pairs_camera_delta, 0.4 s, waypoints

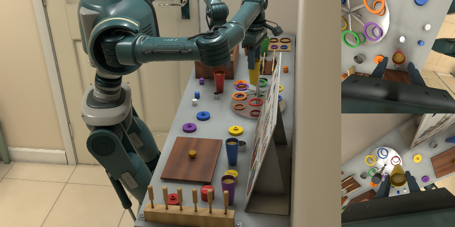R 279 -170 1775, 6 85 52, -48 48 -74, 40. L 184 -186 2004, 7 86 51, -97 -6 24, 54. Base. Camera 1009, -8 -85 -52

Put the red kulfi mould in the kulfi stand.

R: position x=+80 y=-40 z=+53 rotation rx=-0.1 ry=+0.6 rz=-0.9 grip=-9 | L: position x=+0 y=+0 z=+0 rotation rx=+0.2 ry=+0.2 rz=+0.1 | base forward=+0 left=+0 turn_left=+0.0
